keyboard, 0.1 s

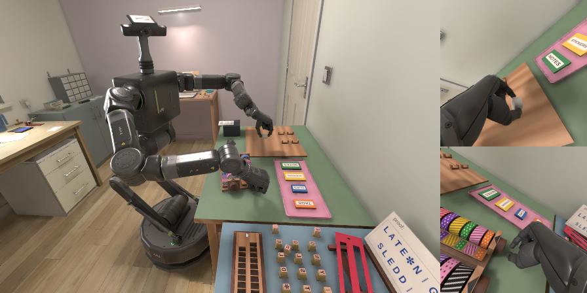R 107 507 606, -2 97 26, 100 0 7, 1, tips 15 35 124, 16 59 125, 7 44 75, -10 40 66, -22 39 59. L 206 443 954, 4 100 8, -100 4 3, 13, tips 15 -28 124, 15 -68 125, 7 -45 63, -10 -43 56, -22 -41 51. Base. Camera 547, -3 46 89, 100 6 0

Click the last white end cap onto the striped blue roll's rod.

L> a8 r1 s3 k4 q1 x13
